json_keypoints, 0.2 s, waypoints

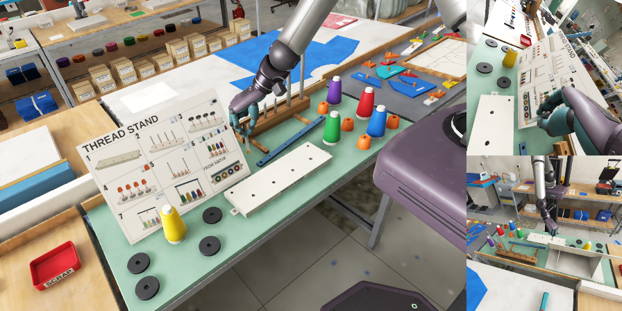R 524 219 184, 1 1 -100, 44 90 1, 1, tips 14 37 124, 24 54 126, 6 53 125, -10 42 58, -22 41 52. Base. Camera -110 528 690, 71 -29 -64, -46 -88 -11
{"arm": {"points": [523.7, 218.9, 303.5, 519.7, 210.1, 183.4, 528.9, 228.9, 183.6], "thumb": [14.3, 37.3, 124.5], "index": [24.5, 53.7, 125.7], "middle": [6.2, 52.8, 124.8], "ring": [-10.5, 42.0, 57.8], "little": [-21.9, 41.2, 52.4]}, "base": [0.0, 0.0, 0.000]}

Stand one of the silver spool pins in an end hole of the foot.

{"arm": {"points": [464.4, 246.5, 293.1, 461.2, 237.7, 173.0, 468.6, 256.3, 173.2], "thumb": [16.3, 42.3, 122.5], "index": [22.8, 48.8, 123.8], "middle": [6.2, 52.1, 125.0], "ring": [-10.5, 42.0, 58.8], "little": [-20.9, 41.2, 53.4]}, "base": [0.0, 0.1, 0.000]}
